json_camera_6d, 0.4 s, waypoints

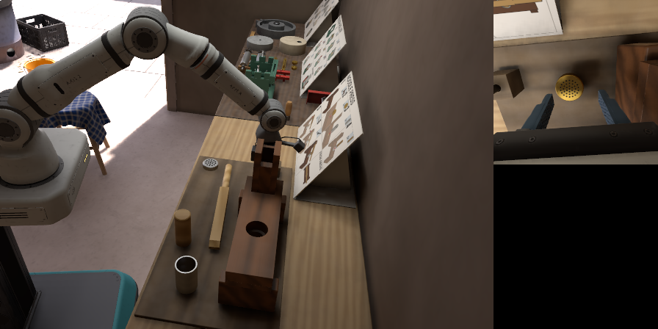R 52 50 1193, -6 81 59, -14 58 -81, 67. Base. Camera 812, 7 -80 -59
{"arm": {"position": [0.052, 0.050, 1.193], "rotation": [0.989, 0.130, -0.077, -0.138, 0.577, -0.805], "gripper": 0.067}, "base": [0.000, 0.000, 0.000]}

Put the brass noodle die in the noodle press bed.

{"arm": {"position": [0.057, 0.074, 1.223], "rotation": [0.989, 0.131, -0.076, -0.138, 0.576, -0.806], "gripper": 0.067}, "base": [0.000, 0.000, 0.000]}
